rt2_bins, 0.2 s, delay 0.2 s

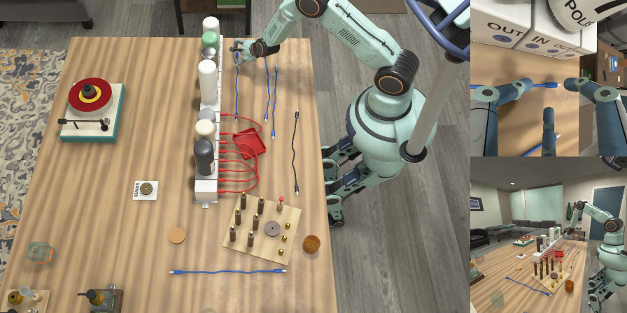R 505 -369 68, 43 -53 -73, -44 -83 34, 52, tips 0 -34 146, 29 17 147, -30 17 147. Base. Camera 505 965 1469, 1 -50 -87, -100 -1 0

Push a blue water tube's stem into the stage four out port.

0 128 127 126 129 128 126 161 128 128 128 128 128 128 128 128 128 128 128 128
